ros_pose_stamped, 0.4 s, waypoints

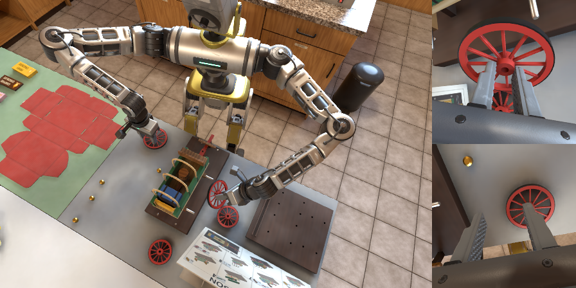R 320 -199 133, 0 0 -100, -24 -97 0, 46. L 461 129 70, 5 -62 -78, -71 53 -47, 21. Base. Camera 721 146 953, -47 -9 -88, -22 97 2
right_pose: {position: {x: 0.3196, y: -0.1990, z: 0.1334}, orientation: {x: -0.993, y: 0.122, z: -0.001, w: 0.002}}
right_gripper: {position: 0.0458}
left_pose: {position: {x: 0.4610, y: 0.1290, z: 0.0703}, orientation: {x: 0.371, y: -0.867, z: 0.315, w: 0.106}}
left_gripper: {position: 0.0208}
base: {forward: 0.0000, left: 0.0000, turn_left: 0.000}

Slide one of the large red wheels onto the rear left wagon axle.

right_pose: {position: {x: 0.3197, y: -0.1990, z: 0.1333}, orientation: {x: -0.993, y: 0.122, z: -0.001, w: 0.002}}
left_pose: {position: {x: 0.5181, y: 0.0941, z: 0.0821}, orientation: {x: 0.351, y: -0.763, z: 0.488, w: 0.238}}
left_gripper: {position: 0.0108}
base: {forward: 0.0000, left: 0.0001, turn_left: 0.000}
